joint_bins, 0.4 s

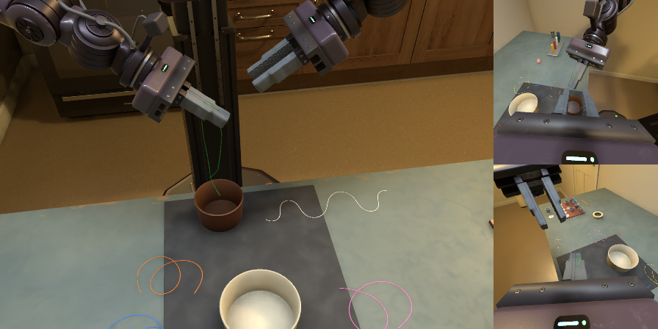R joints 75 73 -89 130 -26 -1 -103, 455 -68 239, 39 74 -54, 88 -47 0, 0. L joints 68 51 -63 112 -55 21 -117, 451 -3 295, -3 -84 -55, -100 4 -1, 23. Torso joints 764. Camera 998 -162 664, -70 17 -69, 26 96 -3

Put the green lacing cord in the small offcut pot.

126 124 130 142 125 82 155 0 126 153 133 127 123 152 113 196 128
